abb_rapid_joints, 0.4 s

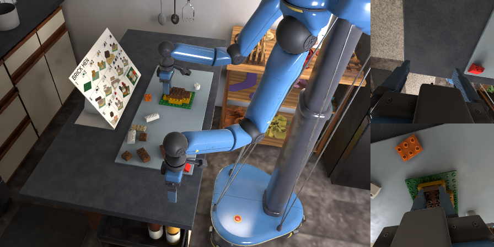R joints -16 20 83 0 -103 17, 539 -89 968, 0 0 -100, -3 -100 0, 30. L joints 40 8 106 0 -113 -40, 380 469 998, 0 0 -100, 0 -100 0, 94. Torso joints 820. Base. Camera 251 1058 1910, 12 -70 -71, -98 -19 2
T_ROB_R: MoveAbsJ [-15.5,20.0,82.9,-0.1,-103.1,17.0], vmax, fine, tool0;
T_ROB_R: g_MoveTo 30.4;
T_ROB_L: MoveAbsJ [40.3,7.8,105.5,0.1,-113.3,-40.3], vmax, fine, tool0;
T_ROB_L: g_MoveTo 94.0;
Set_torso [820.1];
Set_base [0.0,0.0,0.0];

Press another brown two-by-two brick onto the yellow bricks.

T_ROB_R: MoveAbsJ [-15.5,20.0,80.1,-0.1,-100.4,17.0], vmax, fine, tool0;
T_ROB_R: g_MoveTo 0.1;
T_ROB_L: MoveAbsJ [40.1,8.0,105.1,0.0,-113.2,-40.1], vmax, fine, tool0;
Set_base [-0.1,0.0,0.0];
